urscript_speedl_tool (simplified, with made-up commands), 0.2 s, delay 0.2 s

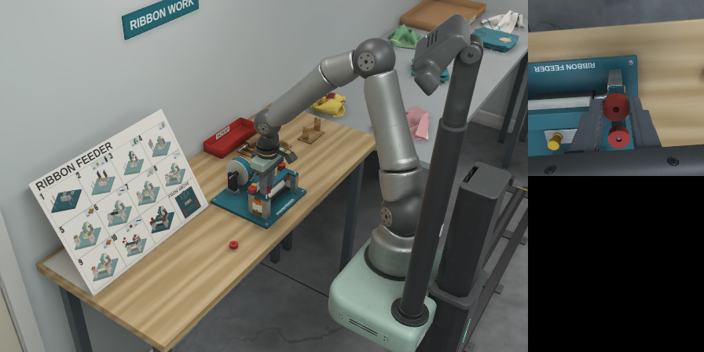R 20 1044 1406, 0 100 0, -56 0 -83, 25. Base. Camera 1174, 1 58 81, 100 -1 0

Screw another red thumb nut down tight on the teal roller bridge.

speedl(in_tool([0.001, -0.003, 0.024, -0.01, -0.02, -0.01]), a=5)
rq_move(211)
set_base([0.000, 0.000, 0.00])
